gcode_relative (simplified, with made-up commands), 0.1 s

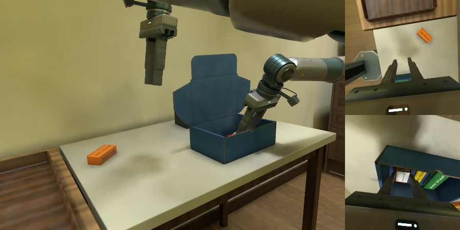R 602 -150 41, 47 5 -88, -11 99 0, 51. L 624 190 259, -1 18 -98, 100 6 0, 38. Base. Camera 11 477 322, 85 -47 -24, -50 -86 -6

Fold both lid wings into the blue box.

T1 G91 G1 X-1.5 Y0.0 Z13.7 A0.0 B0.0 C0.0 S57.7
T2 G91 G1 X4.0 Y-11.9 Z0.1
